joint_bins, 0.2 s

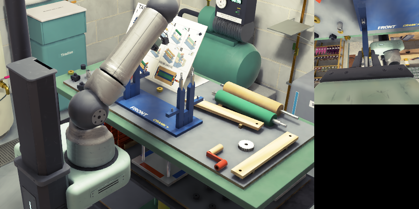R joints 4 47 45 82 -4 98 42, 428 240 172, -71 0 -71, 0 -100 -1, 26. Torso joints 526. Base. Camera -645 -963 904, 62 61 -50, 71 -70 2

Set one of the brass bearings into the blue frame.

127 133 125 132 125 120 126 0 128 128 128 128
